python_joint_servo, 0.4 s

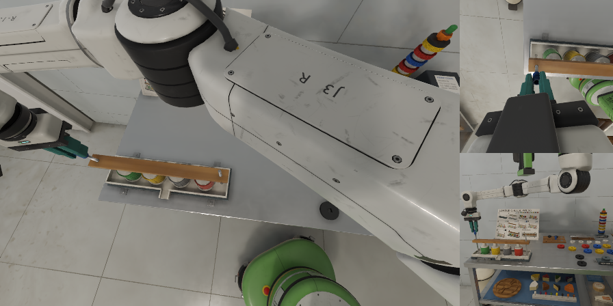R joints -18 85 -94 45 -91 84 -100, 790 456 195, 0 0 -100, -28 -96 0, 15. Torso joints 488. Base. Head -24 69. Camera 493 172 583, 33 -15 -93, -41 -91 0
arm.servo_j([-0.316, 1.485, -1.636, 0.792, -1.586, 1.463, -1.751])
arm.gripper.move(0.015)
torso.move(0.488)
base.move(0.000, 0.000, 0.000)
head.move(-0.419, 1.200)

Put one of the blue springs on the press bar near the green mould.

arm.servo_j([-0.318, 1.467, -1.644, 0.786, -1.593, 1.445, -1.754])
arm.gripper.move(0.010)
